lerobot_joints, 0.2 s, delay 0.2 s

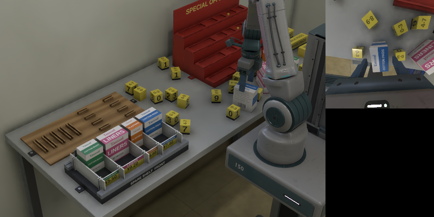R joints 90 19 -39 132 21 35 -70, -143 -298 99, 0 -1 -100, -97 -26 0, 68. Torso joints 545. Base. Camera 1174 622 1115, -56 -59 -58, -72 69 0
{"j1.pos": 90.2, "j2.pos": 18.7, "j3.pos": -38.6, "j4.pos": 131.5, "j5.pos": 21.1, "j6.pos": 35.1, "j7.pos": -69.7, "grip.pos": 62, "t1.pos": 544.8, "forward.pos": 0.0, "left.pos": 0.0, "turn_left.pos": 0.0}

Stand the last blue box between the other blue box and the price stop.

{"j1.pos": 92.7, "j2.pos": 21.1, "j3.pos": -36.3, "j4.pos": 132.1, "j5.pos": 24.4, "j6.pos": 32.7, "j7.pos": -72.8, "grip.pos": 57, "t1.pos": 544.9, "forward.pos": 0.2, "left.pos": 0.0, "turn_left.pos": 0.0}
